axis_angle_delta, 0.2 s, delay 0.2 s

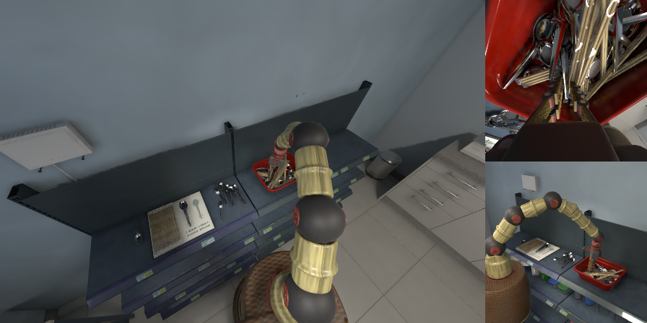R 646 -151 71, -11 10 -99, -57 -82 -2, 18. Base. Camera 58 174 957, 65 -13 -75, -20 -98 0

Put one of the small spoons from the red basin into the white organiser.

position: 0.1 0.0 0.0; rotation: 0.28 0.96 0.06 0.1; gripper: 0.0
base: 0.0 0.0 0.0
